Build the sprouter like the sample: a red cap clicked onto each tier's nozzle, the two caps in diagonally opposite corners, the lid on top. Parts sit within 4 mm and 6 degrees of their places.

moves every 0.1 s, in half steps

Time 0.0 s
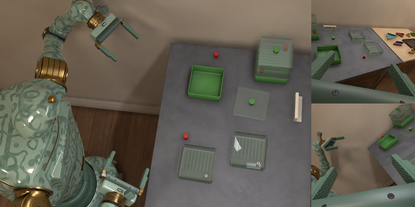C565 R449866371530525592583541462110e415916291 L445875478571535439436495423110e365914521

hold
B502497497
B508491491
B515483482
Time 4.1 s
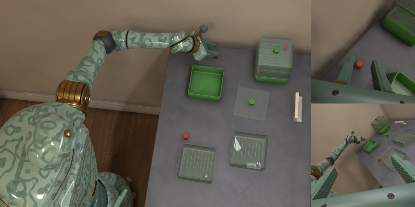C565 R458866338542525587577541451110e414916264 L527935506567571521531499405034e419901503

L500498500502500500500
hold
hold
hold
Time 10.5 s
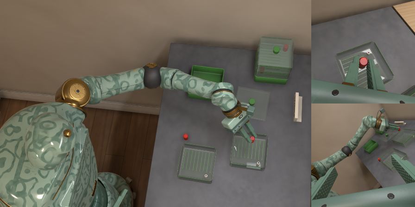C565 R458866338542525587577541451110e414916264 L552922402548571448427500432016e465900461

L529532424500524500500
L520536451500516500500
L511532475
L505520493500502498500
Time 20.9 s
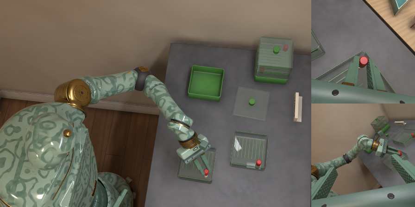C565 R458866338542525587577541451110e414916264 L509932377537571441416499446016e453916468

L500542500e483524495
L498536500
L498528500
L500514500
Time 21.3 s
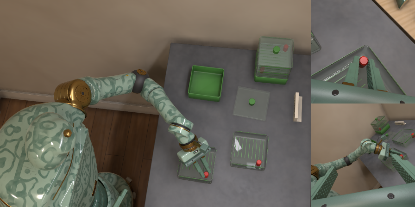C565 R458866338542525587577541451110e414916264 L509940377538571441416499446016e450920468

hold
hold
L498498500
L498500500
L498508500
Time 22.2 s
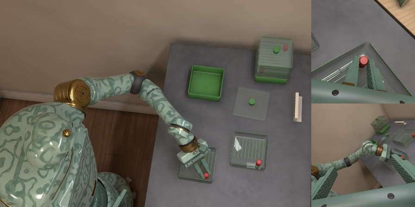C565 R457866338542525587577540451110e414916264 L509943377539570440416500446017e448921468

L498542500
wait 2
L498530500
hold
L498528500
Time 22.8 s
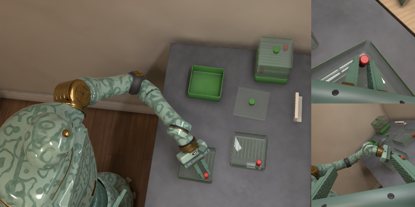C565 R457866338542525587577541451110e414916264 L509945377540569439416500445017e447922468

L500516500505500503500
L500504500502500500510
L500500500500500500507
hold
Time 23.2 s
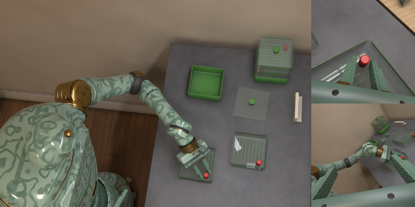C565 R458866338542525587577541451110e414916264 L510945377540568439416500445024e446923468

hold
hold
hold
L496484503
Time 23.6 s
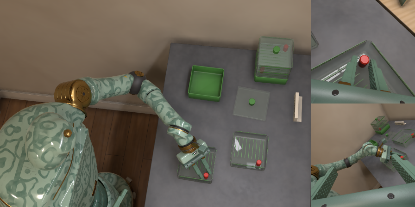C565 R458866338542525587577541451110e414916264 L509945377540569439416500445024e447922468

L495464505
L494442509
L498434511500498500500
L520444508500486498500
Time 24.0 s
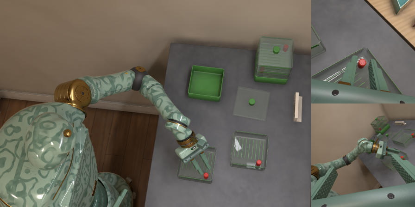C565 R458866338542525587577541451110e414916264 L509933379541568440417501444024e449918470

L546464507497474496503
L560482506497466496500
L562492505497464496500
L562496505497464496500e532468489
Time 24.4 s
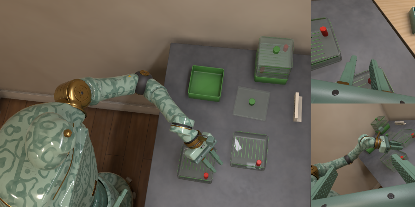C565 R458866338542525587577541451110e414916264 L522929380556566450433501426027e453917465

L560498506497464495500e550416514
L561498510497464495500e561376520
L562500512497464496503e562358503
L562502513495464497500e556356482
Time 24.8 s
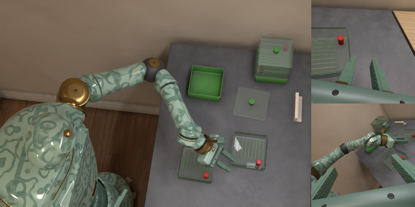C565 R458866338542525587577541451110e414916264 L535929380569563465454501411030e465895466

L561500516497464496500e545372462
L555500517497466496500e533408452
L548500512497470496500e523442452
L534500507498478498500e515472462
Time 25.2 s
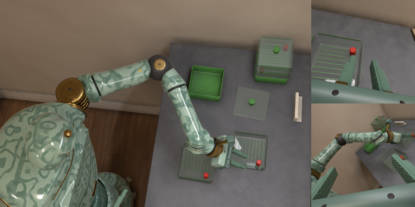C565 R458866338542525587577541451110e414916264 L546929383577560481475500403030e473875458

L522498506500484500500e509488474
L509498502500492500500e503496487
Le501498494
hold
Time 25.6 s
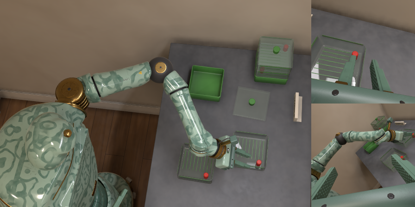C565 R458866338542525587577541451110e414916264 L548929383578560484480500402030e474873454

hold
hold
L500500500
L502508500
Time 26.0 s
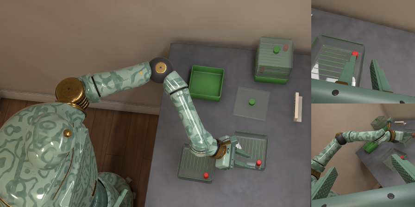C565 R458866338542525587577541451110e414916264 L548929383578560484480500402030e474873454

L507522496e503504487
L511536494e507504476
L512546491e509502465
L509548492e508502468
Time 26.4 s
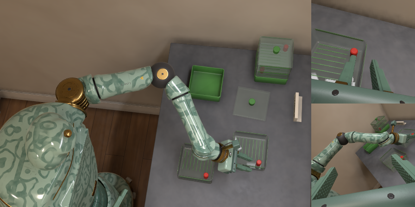C565 R458866338542525587577541451110e414916264 L551938382578560484480500402030e475874449

L505540497e505500474
L502526502e503498483
Le501496494
L498500500
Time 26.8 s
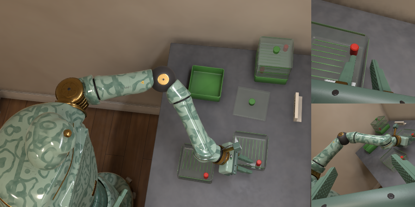C565 R458866338542525587577541451110e414916264 L551943382578560484480500402030e476874446

hold
hold
L500500500500500500470
hold
hold
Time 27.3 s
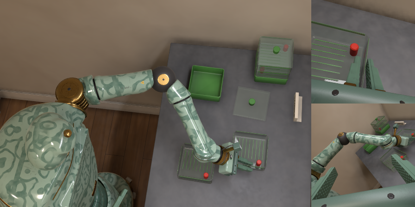C565 R458866338542525587577541451110e414916264 L551943381578560484480500402002e476874445

L498498500
L498488502
L499472504500498500500
L496458519500490500500
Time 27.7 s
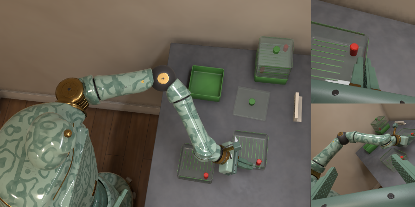C565 R458866338542525587577541451110e414916264 L551942382578560484480500402003e475873446

L491452543500478500500
L487454564500468500500e493458524
L486462577500464500500e492460522
L486472581502462500500
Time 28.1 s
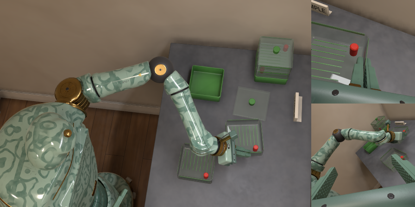C565 R458866338542525587577541451110e414916264 L549932394580560500500500400003e474865451

L484476581502460500500
L484480581500460500500
L484480581500460500500
L482484581500460500500
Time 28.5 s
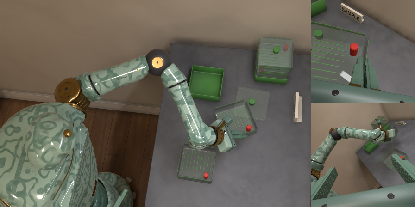C565 R458866338542525587577541451110e414916264 L546927410577560522528500404003e472861455

L482484581502460500500
L482486581502460500500e494482509
L482488581500460500500e494482509
L480490582500460500500
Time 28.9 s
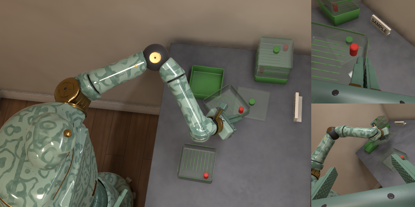C565 R458866338542525587577541451110e414916264 L543925427567560543554499416003e471857458

L480490582502460502500
L480490578502460502500
L480492578500460500500
L478494578500460500500
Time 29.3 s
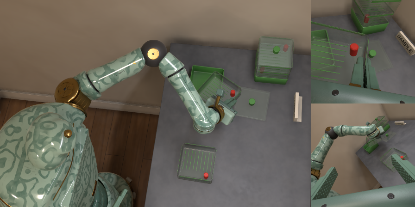C565 R458866338542525587577541451110e414916264 L539923444552560560576500435003e469856462

L479496576500462500500
L479498576500462500500
L477502576502460500500
L478506572502462502500
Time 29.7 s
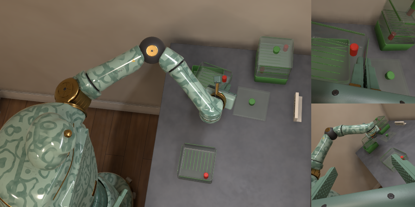C565 R458866338542525587577541451110e414916264 L535923460533560572591500458003e468857465

L481512565500466502500
L484516552500472500500
L487520537500482500500
L492518520500490500500
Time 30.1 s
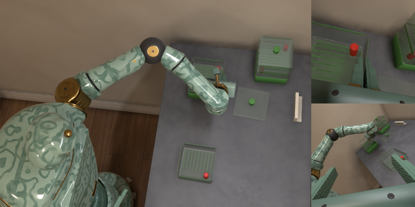C565 R458866338542525587577541451110e414916264 L532926471518560578597500478003e468860466

hold
L498500500
hold
hold
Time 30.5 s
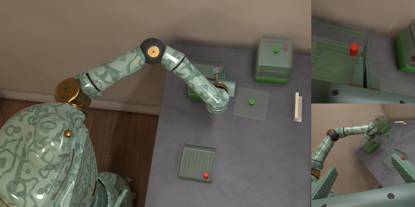C565 R458866338542525587577541451110e414916264 L531928472517560578598500479003e468861466

L502508502502500502500
L507518503
L504522501
L502516500
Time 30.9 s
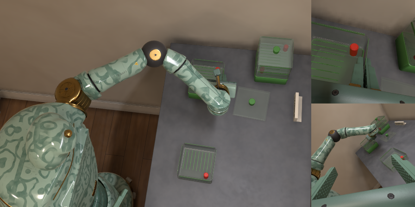C565 R458866338542525587577541451110e414916264 L532931472516560579598501479003e469863465

L500510500
hold
hold
L498500500
hold
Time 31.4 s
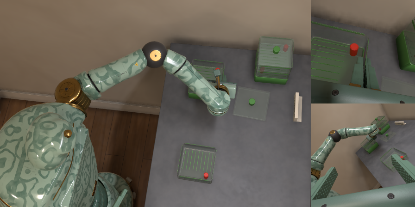C565 R458866338542525587577541451110e414916264 L532932473516560579598501479003e470864464

hold
L500498500
hold
L500498500500500500500
hold
L498498500500500500523
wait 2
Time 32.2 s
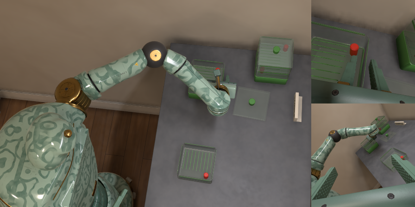C565 R458866338542525587577541451110e414916264 L532932473516560579598501479026e470864464

hold
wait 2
L499484496
L498464492
L496438482
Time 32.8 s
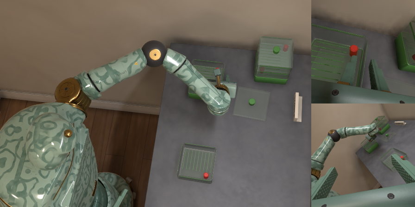C565 R458866338542525587577541451110e414916264 L532929472516560578598501479026e469862464

L492428471
L487446439
L483474410498500500500
L481494392
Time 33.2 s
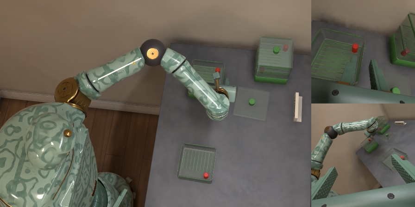C565 R458866338542525587577541451110e414916264 L530918460517560578598501479026e470854459

L480502388498500500503
L480508388
L481508390
L481512390498498500500
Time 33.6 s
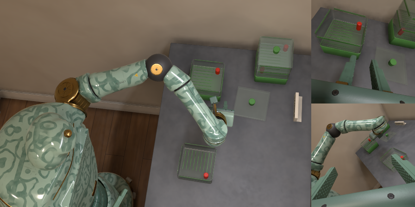C565 R458866338542525587577541451110e414916264 L526919436517561578598500479029e474854444

L481512390496498501500
L481514390
L479516392
L481518392498502498500
